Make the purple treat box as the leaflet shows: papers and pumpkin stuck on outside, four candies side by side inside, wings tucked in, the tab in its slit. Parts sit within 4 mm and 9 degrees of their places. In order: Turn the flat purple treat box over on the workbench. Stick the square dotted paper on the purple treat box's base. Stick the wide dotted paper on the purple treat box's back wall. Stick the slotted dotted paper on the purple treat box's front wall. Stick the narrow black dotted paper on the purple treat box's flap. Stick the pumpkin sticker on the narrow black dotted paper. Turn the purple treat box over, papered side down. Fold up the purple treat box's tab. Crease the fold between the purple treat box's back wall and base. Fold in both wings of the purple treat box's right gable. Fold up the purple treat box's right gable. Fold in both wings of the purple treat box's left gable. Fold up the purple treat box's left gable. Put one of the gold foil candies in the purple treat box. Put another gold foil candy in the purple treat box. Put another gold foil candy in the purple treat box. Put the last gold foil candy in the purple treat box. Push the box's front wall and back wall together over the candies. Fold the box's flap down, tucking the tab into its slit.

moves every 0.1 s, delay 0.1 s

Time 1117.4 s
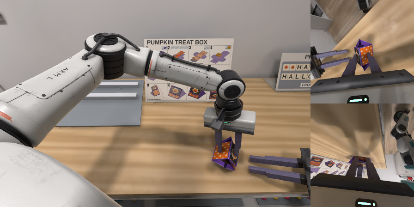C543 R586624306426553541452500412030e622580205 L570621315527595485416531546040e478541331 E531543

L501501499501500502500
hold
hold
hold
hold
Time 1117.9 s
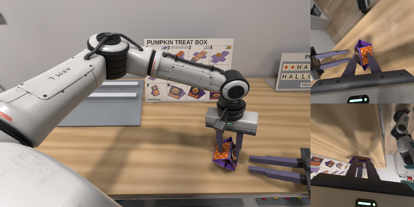C543 R586624306426553541452500412030e622580205 L570621315525596486416529546040e480541330 E531543

hold
L500500500500500501500
L499498501
L499498501500500499500
L498499501499500497500
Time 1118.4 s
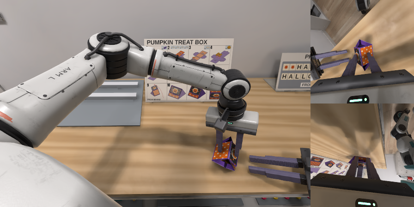C543 R586624306426553541452500412030e622580205 L570620315525596486416528546040e479540330 E531543

L498501501498500497500
L499501501
hold
hold
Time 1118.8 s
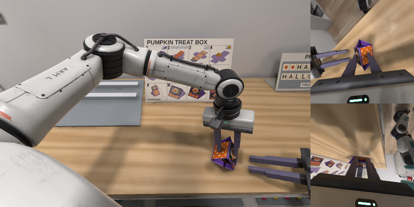C543 R586624306426553541452500412030e622580205 L569620315527595485417531545040e477541331 E531543

hold
hold
hold
L500501500500500500514
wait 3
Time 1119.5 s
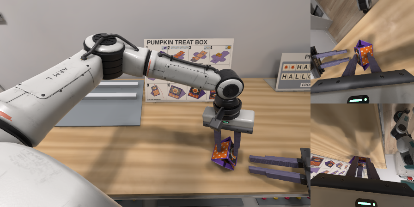C543 R586624306426553541452500412030e622580205 L569621315527595485417531545041e477541331 E531543

hold
hold
L500500500499500498500
L499501501497500494500
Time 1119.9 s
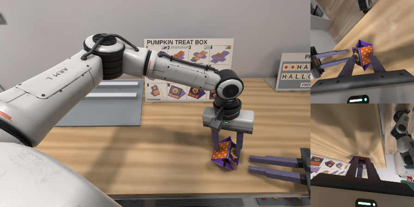C543 R586624306426553541452500412030e622580205 L569621315529595484417533545054e476542331 E531543

L498501501495500491500
L498502501495500490500
L499502501496500492500
L499502501497500495500
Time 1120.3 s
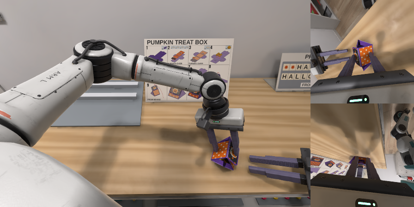C543 R586624306426553541452500412030e622580205 L568621315541589478422546543054e467547334 E531543

L498502501
L498503501499500499500
L498503501499500498500
hold
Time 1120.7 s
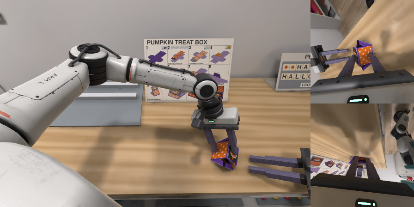C543 R586624306426553541452500412030e622580205 L568622316543587476424549542054e465548334 E531543

hold
hold
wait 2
L500500500499500499500
L500499500499500498500
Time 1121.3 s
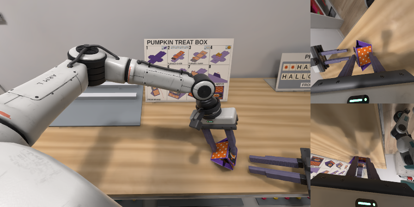C543 R586624306426553541452500412030e622580205 L567622316544587476424550542054e464549334 E531543

L500499500498500497500
L499499501498500497500
L499500501499500498500
hold
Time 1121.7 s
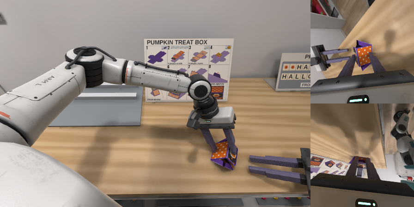C543 R586624306426553541452500412030e622580205 L567622316547584474426554540054e461551334 E531543

hold
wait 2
L500500500500500500497
hold
hold
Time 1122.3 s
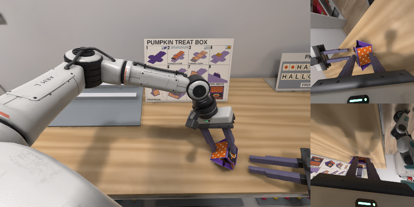C543 R586624306426553541452500412030e622580205 L567622316548584474426554540054e461551334 E531543

hold
L499501500
hold
L499501501
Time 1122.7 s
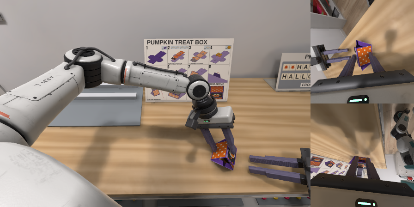C543 R586624306426553541452500412030e622580205 L567622316548584474426554540051e461551334 E531543

hold
hold
L500500500
hold
hold
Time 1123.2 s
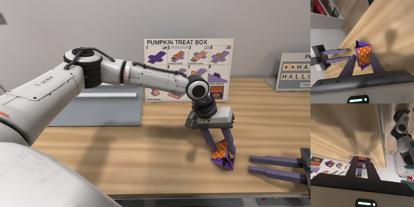C543 R586624306426553541452500412030e622580205 L567622316548584474426554540051e461551334 E531543

L500500500500500501496
L500501500
L500501500501500501500e505495500
L500501500501500502500
L500501500501500502500
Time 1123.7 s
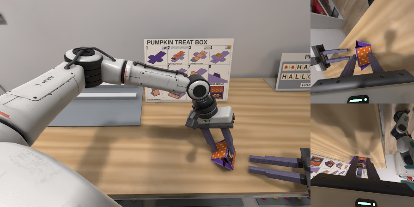C543 R586624306426553541452500412030e622580205 L567622316547585474426553541047e462550334 E531543

L500502500501500502500
hold
L499501500
hold
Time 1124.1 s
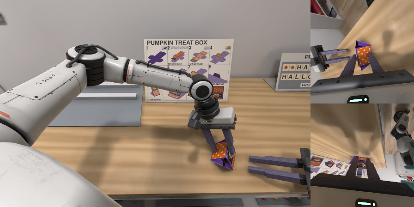C543 R586624306426553541452500412030e622580205 L567622316544586476424551541047e463549334 E531543

hold
hold
L500501501500500501497
L499502501501500501500
L499502501501500502500
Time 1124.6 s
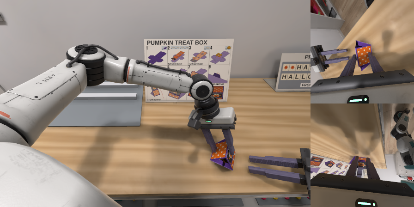C543 R586624306426553541452500412030e622580205 L567622317544587476424550541047e463549334 E531543

L499502500501500502500
hold
hold
hold
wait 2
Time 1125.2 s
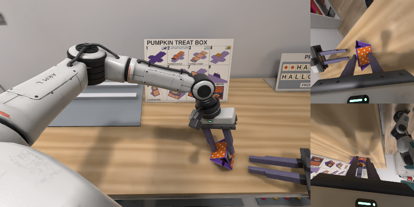C543 R586624306426553541452500412030e622580205 L567622317543587477423549542046e464548334 E531543

L500501500500500500504
L500500500
L500499500
hold
hold
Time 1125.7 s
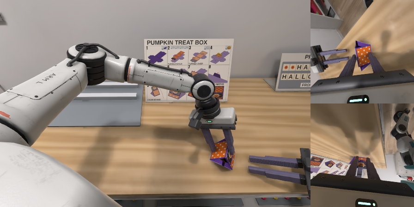C543 R586624306426553541452500412030e622580205 L566622317543587477423549542050e464548334 E531543

L500499500
L500499500
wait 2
R497501502500500500540
R494502503500500500540
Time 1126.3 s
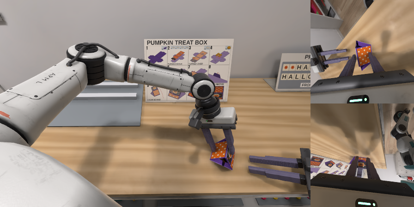C543 R586624306426553541452500412030e622580205 L566622317543587477423549542050e464548334 E531543

R493503504500500500540 L500501500
R493503504500500500540
R493503504500500500540 L500502500
R494503503500500500540
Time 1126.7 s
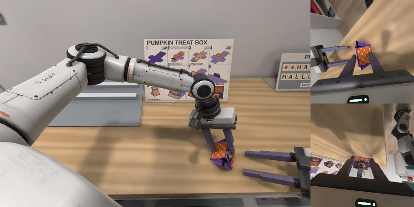C543 R582626308425553541452500412070e621581207 L566622317543587477423549542050e464548334 E531543

R497502502500500500540 L500501500
R497501501500500500540
R491500505500501500540 L500501500
R483500509500501500522
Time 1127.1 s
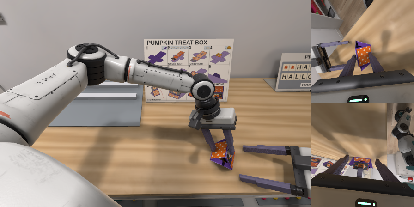C543 R580626309426553541452500413110e621582208 L566623317543587477423549542050e464548334 E531543

R480500511500500500500
R480500512
R479500512
R481500511
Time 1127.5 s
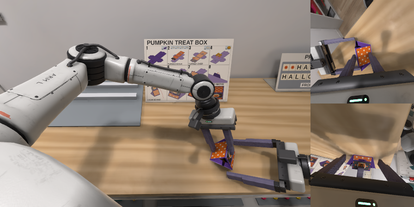C543 R571626314426553541452500412128e619583212 L566623317543587477423549542050e464548334 E531543

R488499506
hold
hold
hold
R500500500500500500497
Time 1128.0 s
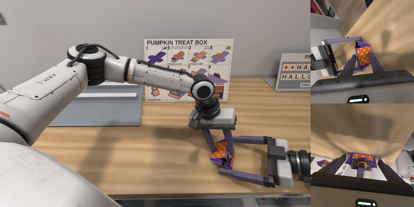C543 R568626316426553541452500413128e618583213 L566623317543587477423549542050e464548334 E531543

hold
hold
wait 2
R500500500500500500497
hold
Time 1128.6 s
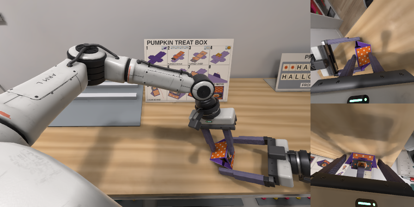C543 R568626316426553541452500413122e618583213 L566623317543587477423549542050e464548334 E531543

R500500500500500500497
hold
R500500500500500500497
hold
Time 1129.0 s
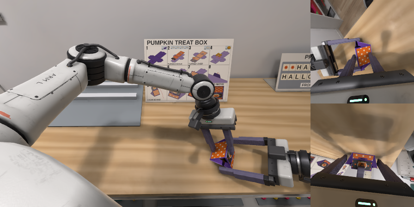C543 R568626316426553541452500413119e618583213 L566623317543587477423549542050e464548334 E531543

R500500500500500500497
hold
R500500500500500500497
hold
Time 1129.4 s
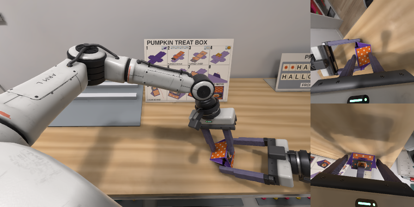C543 R568626316426553541452500413113e618583213 L566623317543587477423549542050e464548334 E531543

R500501500500500500497
hold
R500500500500500500497
hold
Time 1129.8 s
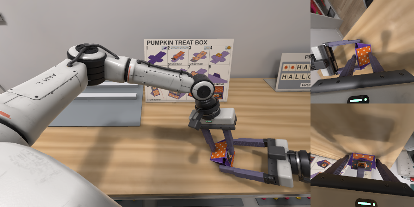C543 R568626316426553541452500413107e618584213 L566623317543587477423549542050e464548334 E531543

R500500500500500500497
hold
R500500500500500500497
hold
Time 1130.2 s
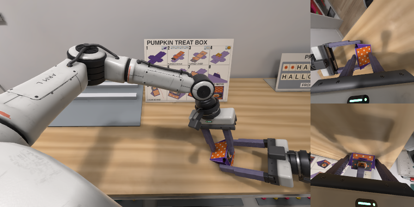C543 R568626316426553541452500413101e618584213 L566623317543587477423549542050e464548334 E531543

R500500500500500500497
hold
R500500500500500500497
hold
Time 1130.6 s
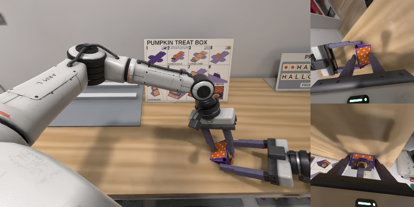C543 R568626316426553541452500413095e618584213 L566623317543587477423549542050e464548334 E531543

R500500500500500500497
hold
R500500500500500500497
hold
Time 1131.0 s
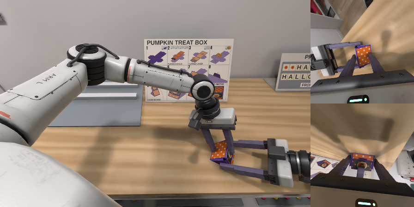C543 R568626316426553541452500413086e618584213 L566623317543587477423549542050e464548334 E531543

R500500500500500500497
hold
R500500500500500500496
hold
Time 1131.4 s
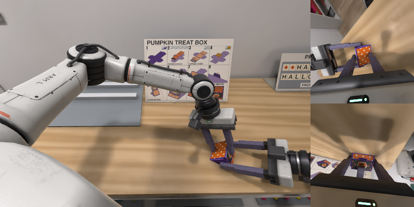C543 R568626316426553541452500413083e618584213 L566623317543587477423549542050e464548334 E531543

hold
hold
hold
hold
R500500500500500500521
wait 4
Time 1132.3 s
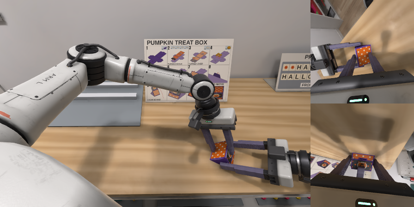C543 R568626316426553541452500413100e618584213 L566623317543587477423549542050e464548334 E531543

hold
R509495495 L500488500
R524487487 L499466500
R535481481 L492453505
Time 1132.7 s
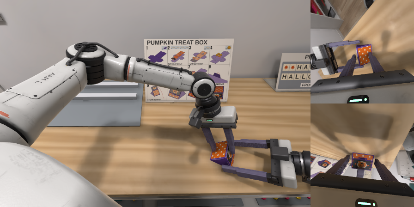C543 R571625314426553541452500413100e619583212 L566619316543587477423549542050e464547334 E531543

R537478480e508492489 L479456512e477477503
R534475481e510488485 L468463518e469480502
R530471483 L463466520
R529466484 L471474515
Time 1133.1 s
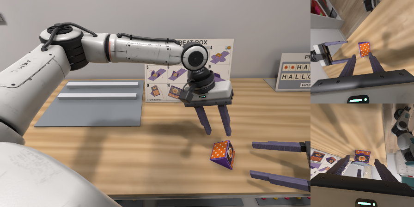C543 R586614306426553541451500413100e623578205 L556600322543587477423549542050e454538335 E531543

R528465485 L486488507500501501500
R522474488
R511488494
hold
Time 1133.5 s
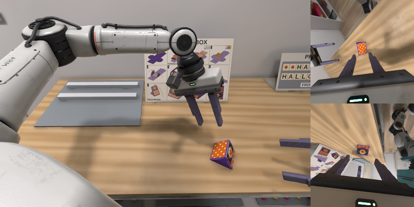C543 R597602300426553541451500413100e627570200 L551595325542588477423548542050e447536335 E531543

hold
hold
hold
hold
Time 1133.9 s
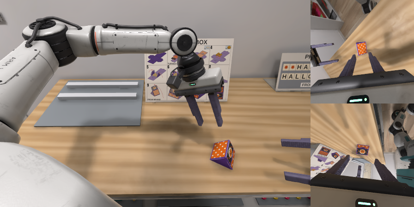C543 R597602300426553541452500413100e627570200 L551595325542588477423548542050e447536335 E531543

hold
hold
hold
hold
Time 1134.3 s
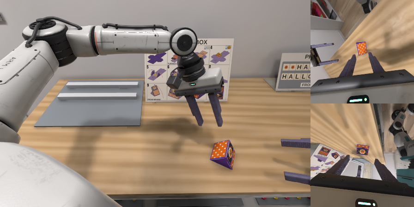C543 R597602300426553541452500413100e627570200 L551595325542588477423548542050e447536335 E531543

done
